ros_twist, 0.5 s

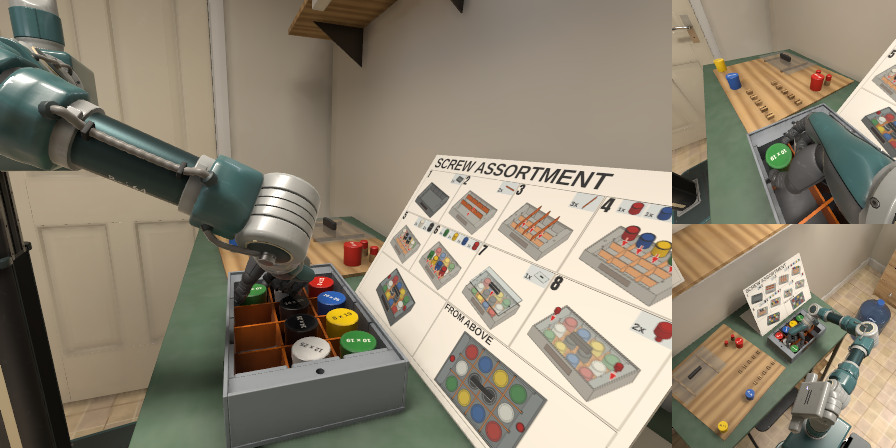R 371 -415 939, -37 47 -80, 80 60 -1, 28, tips 15 17 124, 15 76 125, 7 45 63, -10 42 56, -22 42 51. Base. Camera 284 -881 1162, 42 88 -25, 91 -42 3

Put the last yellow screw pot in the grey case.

twist: {linear: {x: 0.002, y: 0.068, z: 0.077}, angular: {x: -0.06, y: -0.05, z: 0.17}}
gripper: {position: 0.032}
thumb: {thumb_x: 0.001, thumb_y: -0.002, thumb_z: 0.000}
index: {index_x: 0.001, index_y: 0.002, index_z: 0.000}
middle: {middle_x: 0.000, middle_y: -0.001, middle_z: 0.004}
ring: {ring_x: 0.000, ring_y: -0.001, ring_z: 0.002}
little: {little_x: 0.000, little_y: 0.000, little_z: 0.000}
cmd_vel: {linear: {x: 0.000, y: 0.000}, angular: {z: 0.000}}
